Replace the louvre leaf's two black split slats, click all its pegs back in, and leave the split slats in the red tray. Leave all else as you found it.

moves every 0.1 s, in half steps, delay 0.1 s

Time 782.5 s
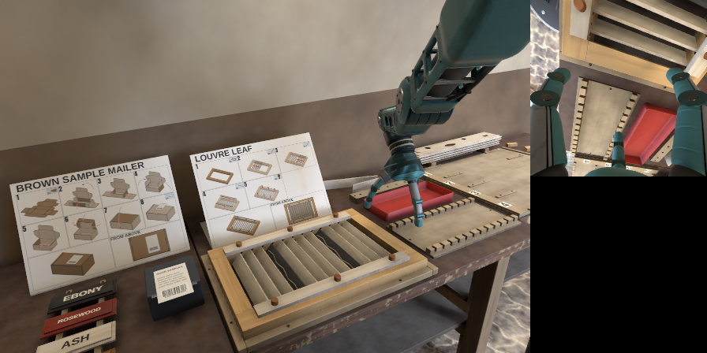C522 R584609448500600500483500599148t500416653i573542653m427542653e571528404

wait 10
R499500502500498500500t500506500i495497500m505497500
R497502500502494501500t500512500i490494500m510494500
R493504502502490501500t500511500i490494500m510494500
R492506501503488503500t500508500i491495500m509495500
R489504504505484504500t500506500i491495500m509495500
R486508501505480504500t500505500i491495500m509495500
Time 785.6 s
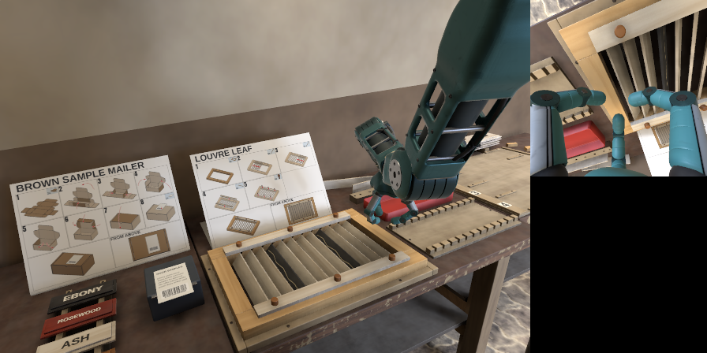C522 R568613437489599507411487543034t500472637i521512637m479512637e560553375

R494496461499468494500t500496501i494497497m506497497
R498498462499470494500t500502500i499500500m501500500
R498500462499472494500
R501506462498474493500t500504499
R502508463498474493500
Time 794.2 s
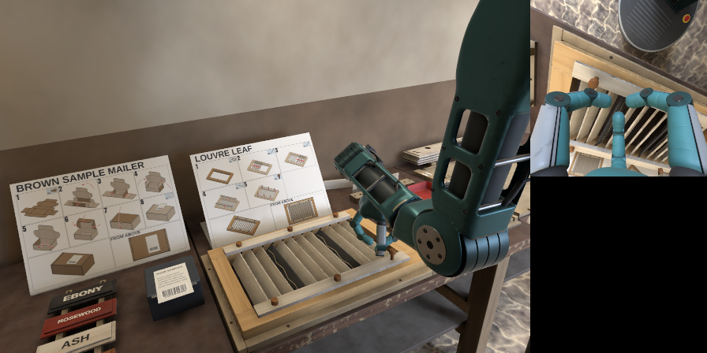C522 R554614410501600500405501468024t500480636i517510636m483510636e558563343

R395518457499458502500
R411534463499464502500
R435548472500472503500
R460550482499482504500
R481542492
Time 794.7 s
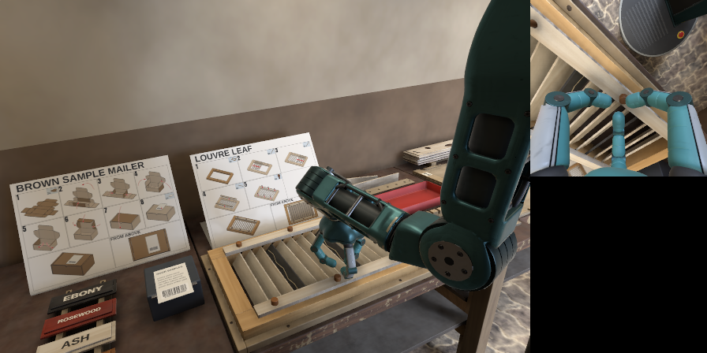C522 R532622401501600501419501441024t500480636i517510636m483510636e558563338

R493532496
R498522499500500500500
R500512500
hold
hold
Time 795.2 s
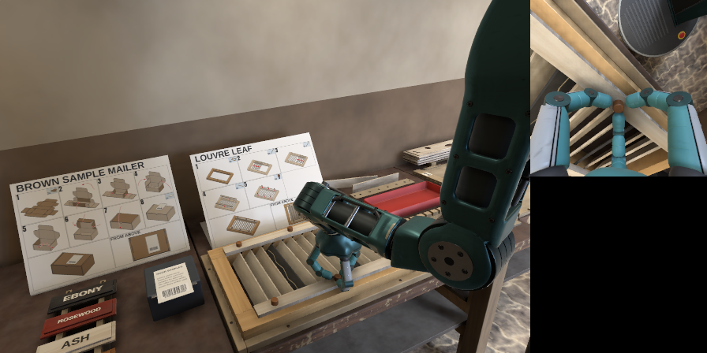C522 R530628400500600500421500439024t500480636i517510636m483510636e558563339

hold
Rt500505500i496498500m504498500
hold
Rt500505500i496498500m504498500
Rt500504500i496498500m504498500
Rt500499500i496498500m504498500
Rt500501499i497498498m503498498
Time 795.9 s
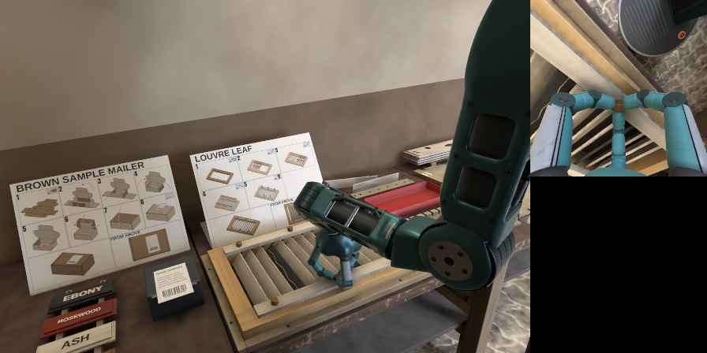C522 R531628400500600500421500439013t500486637i513508637m487507637e558563339

Rt500507495i490494492m510494492
Rt500513491i485491486m516491486
Rt500513490i484490485m517490485
hold
R500490500t500512491i484491486
R500482500
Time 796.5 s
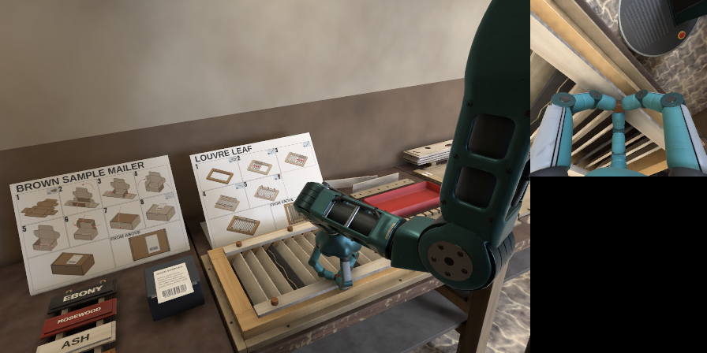C522 R530628400500600500421500439011t500486635i512507635m488507636e558563338

R500474500t500511492i485491487m516491487
R500472500
R501480498
Ri486491488m515491487
hold
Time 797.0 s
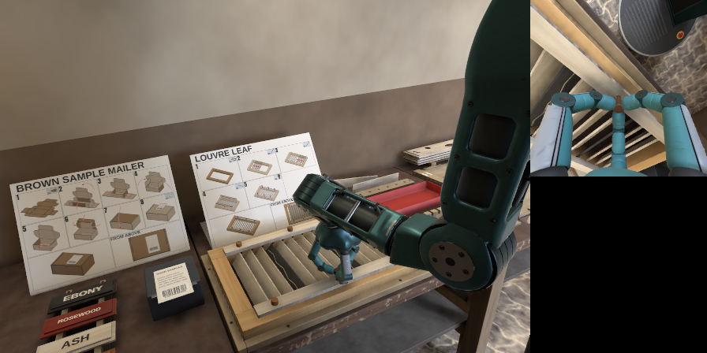C522 R530623400500600500421500439011t500486635i512507636m488507636e558563338

hold
hold
R500500500
Rt500505496i492495494m508495494
Rt500500501i499500500m501500500
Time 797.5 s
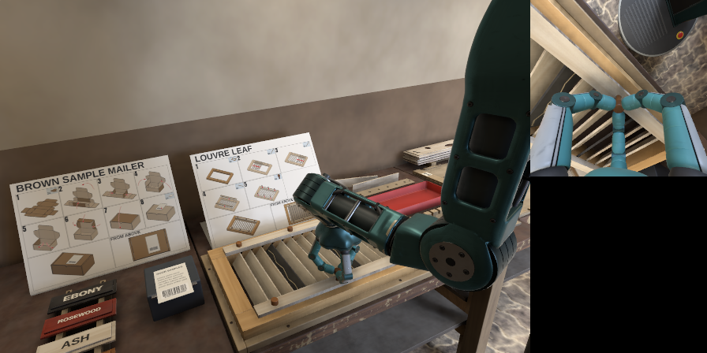C522 R531623400500600500421500439011t500486635i512507636m488507636e558563338

Rt500499500i501500500m499500500
Rt500498500i501501500m499501500
Rt500498499i502501499m498501499
Rt500497500i502501500m498501500
Rt500497500i503502500m497502500
